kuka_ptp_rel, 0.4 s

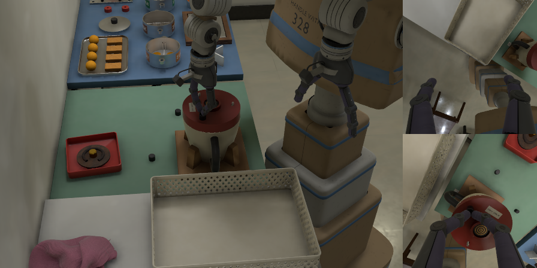R joints 115 9 -115 98 -66 20 -88, 384 -118 209, 0 0 -100, -5 -100 0, 1, tips 0 -7 145, 0 11 146. L joints 149 27 -119 114 -70 46 -98, 332 224 381, 0 0 -100, 0 -100 0, 126, tips 0 75 146, 0 -74 147. Torso joints 480. Base. Camera 1102 774 1103, -47 -59 -65, -78 63 0

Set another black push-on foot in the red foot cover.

R: PTP_REL {A1 4.50, A2 12.06, A3 0.47, A4 13.34, A5 -1.73, A6 -0.73, A7 0.33}
R: GRIP(42.8)
R: SET_thumb({thumb_x 0.0, thumb_y -26.6, thumb_z 1.8})
R: SET_index({index_x 0.0, index_y 25.1, index_z 2.3})
L: PTP_REL {A1 -0.06, A2 0.14, A3 0.08, A4 0.31, A5 0.09, A6 -0.17, A7 0.25}
SET_torso({t1 1.0})
